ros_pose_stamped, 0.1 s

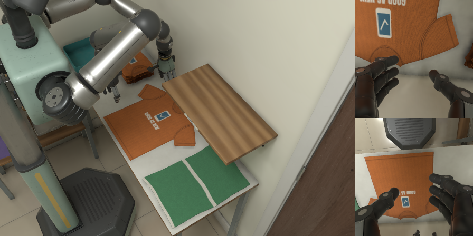R 309 26 983, 1 -1 -100, 0 100 -1, 53, tips 0 -36 145, 23 35 146, 0 35 146, -23 35 146. L 597 56 898, 0 -1 -100, -1 100 -1, 53, tips 0 36 145, 23 -35 146, 0 -35 146, -23 -35 147. Base. Camera -11 -1010 2130, 34 53 -78, 85 -53 1
right_pose: {position: {x: 0.3086, y: 0.0257, z: 0.9834}, orientation: {x: 0.001, y: 1.000, z: -0.003, w: 0.003}}
right_gripper: {position: 0.0527}
right_thumb: {thumb_x: 0.0000, thumb_y: -0.0356, thumb_z: 0.1448}
right_index: {index_x: 0.0230, index_y: 0.0349, index_z: 0.1464}
right_middle: {middle_x: 0.0000, middle_y: 0.0349, middle_z: 0.1464}
right_ring: {ring_x: -0.0230, ring_y: 0.0349, ring_z: 0.1464}
left_pose: {position: {x: 0.5975, y: 0.0564, z: 0.8982}, orientation: {x: 0.004, y: -1.000, z: 0.004, w: 0.000}}
left_gripper: {position: 0.0531}
left_thumb: {thumb_x: 0.0000, thumb_y: 0.0360, thumb_z: 0.1447}
left_index: {index_x: 0.0230, index_y: -0.0348, index_z: 0.1464}
left_middle: {middle_x: 0.0000, middle_y: -0.0348, middle_z: 0.1464}
left_ring: {ring_x: -0.0230, ring_y: -0.0349, ring_z: 0.1466}
base: {forward: 0.0000, left: 0.0000, turn_left: 0.000}

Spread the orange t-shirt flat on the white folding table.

right_pose: {position: {x: 0.3050, y: 0.0303, z: 0.9437}, orientation: {x: 0.001, y: 1.000, z: -0.001, w: 0.004}}
right_gripper: {position: 0.0562}
right_thumb: {thumb_x: 0.0000, thumb_y: -0.0378, thumb_z: 0.1450}
right_index: {index_x: 0.0230, index_y: 0.0362, index_z: 0.1465}
right_middle: {middle_x: 0.0000, middle_y: 0.0362, middle_z: 0.1465}
right_ring: {ring_x: -0.0230, ring_y: 0.0362, ring_z: 0.1465}
left_pose: {position: {x: 0.6023, y: 0.0527, z: 0.8891}, orientation: {x: 0.004, y: -1.000, z: 0.004, w: -0.001}}
left_gripper: {position: 0.0550}
left_thumb: {thumb_x: 0.0000, thumb_y: 0.0377, thumb_z: 0.1448}
left_index: {index_x: 0.0230, index_y: -0.0360, index_z: 0.1465}
left_middle: {middle_x: 0.0000, middle_y: -0.0360, middle_z: 0.1466}
left_ring: {ring_x: -0.0230, ring_y: -0.0360, ring_z: 0.1467}
base: {forward: 0.0000, left: 0.0001, turn_left: 0.000}
